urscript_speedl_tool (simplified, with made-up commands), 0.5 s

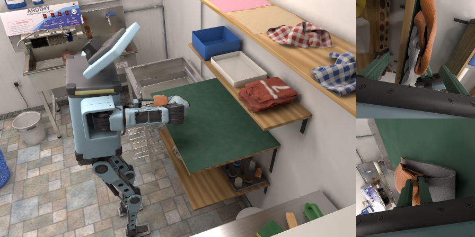R -112 1164 1547, -23 61 76, 19 79 -58, 15. L -241 1173 1556, 93 20 30, 19 -98 7, 108. Base. Camera 2092, -3 64 77, 100 5 0

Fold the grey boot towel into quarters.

right: speedl(in_tool([0.000, 0.001, -0.001, 0.00, 0.00, 0.00]), a=5)
right: rq_move(247)
left: speedl(in_tool([0.000, 0.000, 0.000, 0.00, 0.00, 0.00]), a=5)
left: rq_move(6)
set_base([0.000, 0.000, 0.000])
